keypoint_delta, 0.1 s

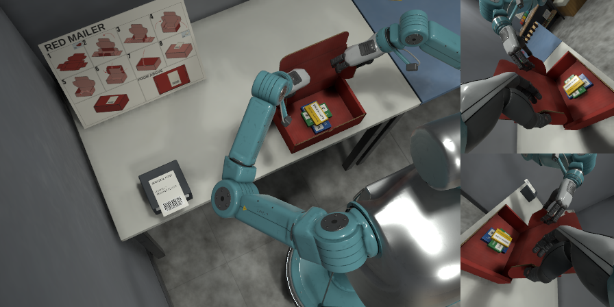R 334 1151 680, -9 97 21, -98 -5 -22, 37, tips 16 20 124, 21 72 125, 4 73 126. L 167 1150 603, -9 97 21, -80 5 -60, 37, tips 16 -20 125, 21 -72 125, 4 -73 126. Base. Camera 2122, 0 94 34, 100 0 0

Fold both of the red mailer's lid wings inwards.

R498500497494498504506502496t500503500i500500500m499499500 L504501500500498507499502493t499496500i500500500m500500500 B500500500
